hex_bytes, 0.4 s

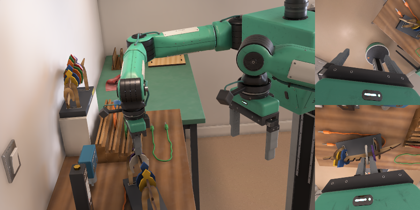R -113 668 1088, 0 100 1, -26 -1 97, 13. L 180 478 779, -1 100 1, -47 -1 89, 110. Camera 852, -3 43 90, 100 7 0

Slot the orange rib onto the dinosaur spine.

8038645708007FC855B07800800800800800800000
